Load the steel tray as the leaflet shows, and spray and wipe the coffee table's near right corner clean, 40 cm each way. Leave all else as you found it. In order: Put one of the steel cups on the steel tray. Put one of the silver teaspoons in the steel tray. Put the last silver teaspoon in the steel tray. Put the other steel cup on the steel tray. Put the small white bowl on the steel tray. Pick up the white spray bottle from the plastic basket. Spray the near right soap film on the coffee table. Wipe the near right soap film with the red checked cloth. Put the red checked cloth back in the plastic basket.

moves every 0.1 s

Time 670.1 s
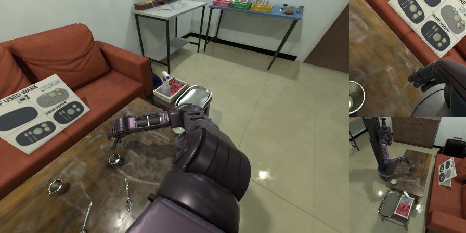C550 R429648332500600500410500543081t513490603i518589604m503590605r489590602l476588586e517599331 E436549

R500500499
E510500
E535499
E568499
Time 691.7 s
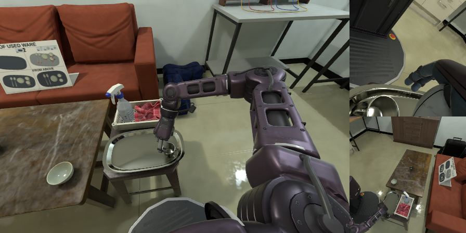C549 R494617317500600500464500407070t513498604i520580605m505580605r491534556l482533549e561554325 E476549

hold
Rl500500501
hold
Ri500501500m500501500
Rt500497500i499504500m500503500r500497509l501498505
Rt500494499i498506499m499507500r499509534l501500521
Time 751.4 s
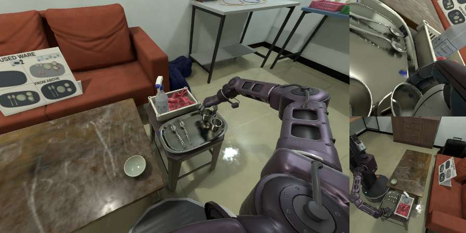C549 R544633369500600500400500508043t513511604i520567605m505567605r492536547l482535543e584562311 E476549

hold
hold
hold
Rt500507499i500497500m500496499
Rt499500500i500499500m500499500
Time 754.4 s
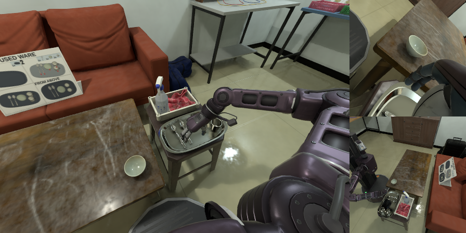C549 R520617321500600501407501462070t512498604i520580605m505581605r492534556l482533550e596556300 E476549

R479500460499489500500e495498507
R483500468499491500500e494499507
R489500479499494501500e496500505
R495500490
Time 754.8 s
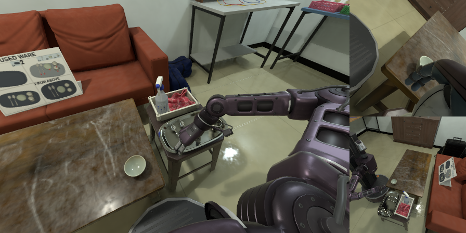C549 R514617309500600500412500452070t512498604i520580605m505581605r492534556l482533550e594555303 E476549

hold
hold
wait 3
R499501500
hold
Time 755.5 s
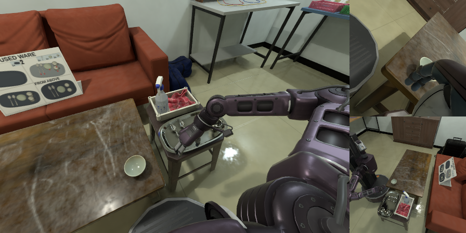C549 R514617309500600500412500452070t512498604i520580605m505581605r492534556l482533550e593555303 E476549

hold
hold
B500502504
B501506516
B502513533
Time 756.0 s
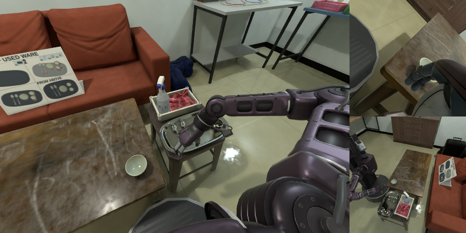C549 R514617309499600500412499452070t512498604i520580605m505581605r492534556l482533550e593555303 E476549

R499500500500500499500 B502519549
B503523561
B503526567
B503526568
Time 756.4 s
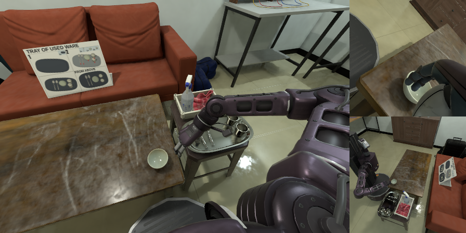C549 R514617309500600500412500452070t512498604i520580605m505581605r492534556l482533550e593555303 E476549

B502524562
B502520553
B502515538
B501508522
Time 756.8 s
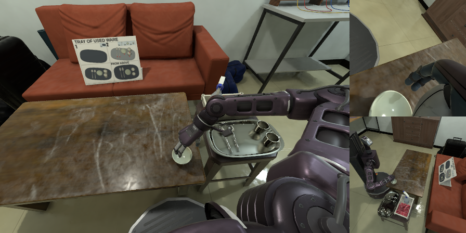C549 R514617309500600500412500452070t512498604i520580605m505581605r492534556l482533550e594555303 E476549

hold
hold
hold
hold
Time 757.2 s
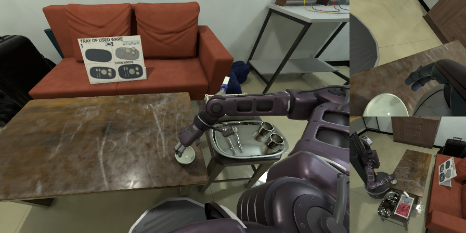C549 R514617309500600500412500452070t512498604i520580605m505581605r492534556l482533550e593555303 E476549

hold
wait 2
Rt500497500i500505499m500502500r500500501
Rt500487497i499515495m499510497r499501513l500500504
Rt500478491i499524489m499518493r497520535l499506525
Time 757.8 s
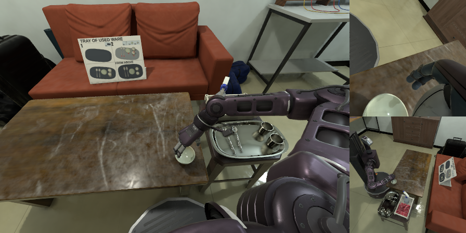C549 R514617309500600500412500452081t512491603i519590603m505586604r491533563l482532552e593555303 E476549

Rt500476486i498523486m498526487r495555538l495534538
Rt499483488m499519490r498570521l490566521
Rt500491492i499508494m499512493r500558499l492566496
Rt501497496m500505496l497539485
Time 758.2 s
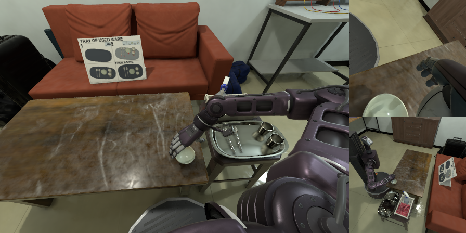C549 R514617309500600500412500452081t512470590i518609590m504609593r489604592l473597579e593555303 E476549

Rr501512493l502512490
R499502500t500502502i500494505m500494504r501497503l503498502
R499514499t500510509i500488509m500489509r500496504
R498526499t500506506i500498501m500499500r500495504l501499501
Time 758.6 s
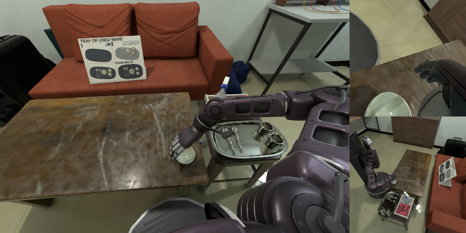C549 R514621309500600500412500452081t513474594i518603596m504603597r489605593l476597578e593556304 E476549

R498530499t500506504i500497501m500500499r500495504l500499500
R499529499t500500499i500496502m500496502r500495504l500499501
R499524499t500501500i500496503m500496503r500496503
R499518499t500501501m500496504
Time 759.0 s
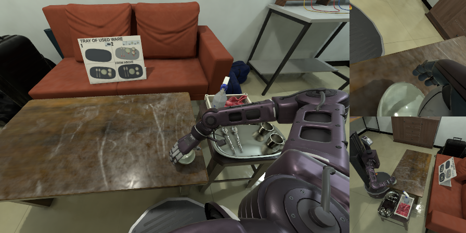C549 R513633309500600500412500452081t513477596i518600597m504601598r489600597l477596580e590560307 E476549

R500510499i500498502m500498502
Rt500503502
Rt500502501i500498501
Rt500501500
Rt500502502i500494504m500494504r500493504l500494504
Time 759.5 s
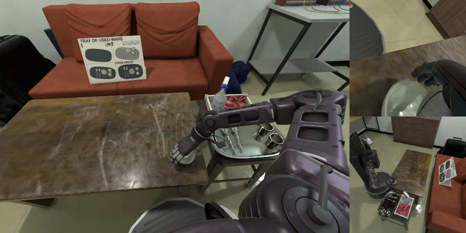C549 R514635309500600500412500452081t513480598i518598599m504599600r489600597l477596580e589561307 E476549

Rt500511506i500490506m500488506r500487505l500490507
Ri500489506m500488505r500487505l500490507
Ri500486503m500488502r500489502l500491506
Rt500513502i500488501m500489500r500493501l500493504
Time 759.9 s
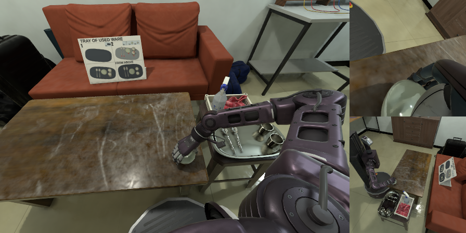C549 R514635309500600500412500452081t513490603i518584605m504585605r490585602l477584588e589560307 E476549

Ri500503499m500495500r500495500l500493503
Rt500498499m500494500r500495500l500497501
Rt500502501i500493501m500497500r500498500l500496502
Rt499511503i500484502m500494501r500496501
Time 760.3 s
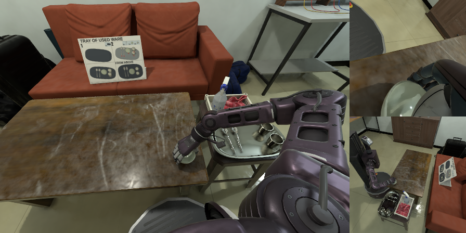C549 R514635309500600500412500452078t513491603i518582606m504581605r489582602l476579590e589561307 E476549

Rt500524503i500481501
Ri500490500m500495500
Rt499526503i499489500m500491499
Rm500490499r501497500
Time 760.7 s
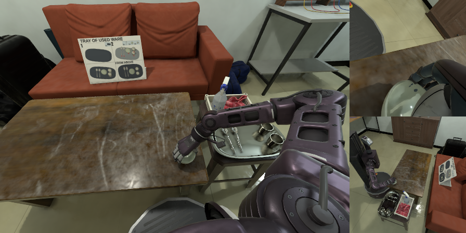C549 R514634309500600500412500452072t514494604i518577605m503580605r489582602l476578591e589560307 E476549

hold
Rt498524503
R499497500
R499482500
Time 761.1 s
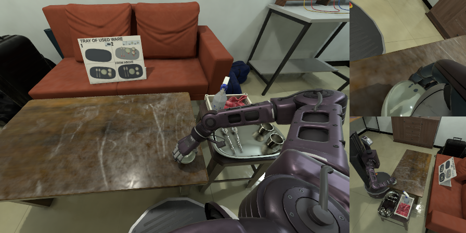C549 R514633309500600500412500452073t513493604i518577605m503580605r489582602l476578591e589560307 E476549

R502465501
R516456504500505500500
R532457510500512500500
R547469514500517500500
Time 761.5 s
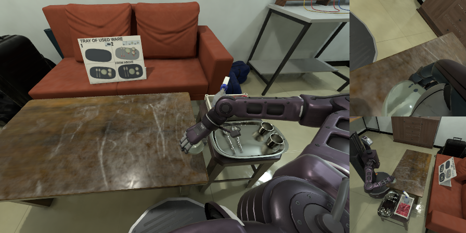C549 R523616312500600500407500462073t513493604i518577605m503580605r489582602l476578591e598556297 E476549

R555482517500520500500
R561491519500522500500e525505444
R562497519500522499500e518507452
R562499520499522499500e513507458
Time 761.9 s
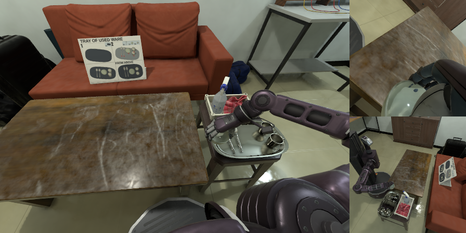C549 R548613320499600500400500493073t513493604i518577605m503580605r489582602l476578591e610557275 E476549

R562500520499523499500
R563501520500523499500
R563503520500523499500t498525503m500491500r501496500l501499500
R562507519500522499500
